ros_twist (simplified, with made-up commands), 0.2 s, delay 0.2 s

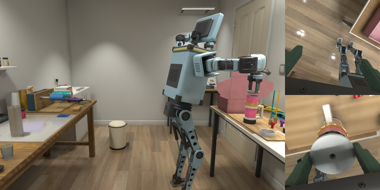R 306 -396 253, -1 1 -100, -26 -96 -1, 76. L 388 334 537, 0 0 -100, 0 -100 0, 110. Base. Camera -811 -1513 472, 24 95 -18, 97 -24 0

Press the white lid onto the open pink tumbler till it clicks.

right_twist: {linear: {x: -0.001, y: -0.001, z: -0.054}, angular: {x: 0.00, y: 0.00, z: 0.00}}
right_gripper: {position: 0.066}
left_twist: {linear: {x: 0.000, y: 0.000, z: 0.000}, angular: {x: 0.00, y: 0.00, z: 0.00}}
left_gripper: {position: 0.110}
cmd_vel: {linear: {x: 0.000, y: 0.000}, angular: {z: 0.00}}
